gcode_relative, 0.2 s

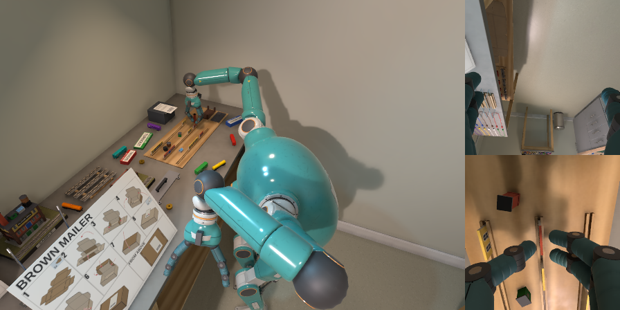R 352 -589 57, -8 3 -100, -90 43 9, 14, tips 0 -16 145, 12 15 147, -12 15 146. L 299 381 207, 12 47 -88, -96 27 1, 126, tips 0 75 145, 12 -74 147, -12 -74 147. Base. Camera 273 717 866, -9 -77 -63, -100 6 6

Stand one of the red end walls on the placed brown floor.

T1 G91 G1 X0.6 Y0.9 Z-12.0 A0.4 B-0.3 C-0.5 S13.7
